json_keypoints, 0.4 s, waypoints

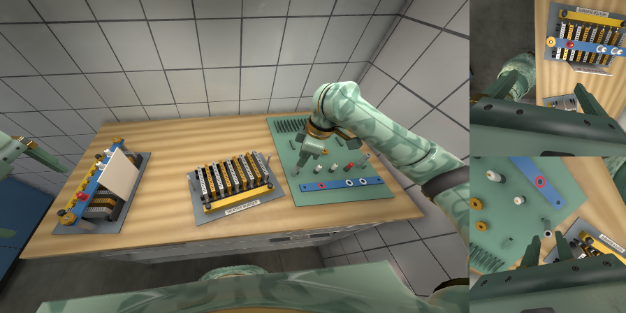R 432 -253 109, 0 0 -100, -86 52 0, 30. L 301 343 248, 1 0 -100, 98 -18 1, 110. Base. Camera 152 -7 516, 61 -6 -79, -10 -100 0
{"right": {"points": [431.9, -253.2, 229.1, 453.0, -266.0, 109.0, 410.3, -240.3, 109.1]}, "left": {"points": [299.8, 343.2, 368.0, 365.3, 331.9, 248.8, 237.4, 354.9, 247.2]}, "base": [0.0, 0.0, 0.000]}

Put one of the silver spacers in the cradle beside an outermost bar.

{"right": {"points": [430.9, -251.9, 187.7, 453.0, -264.8, 67.9, 410.3, -239.0, 67.6]}, "base": [-0.1, 0.0, 0.000]}
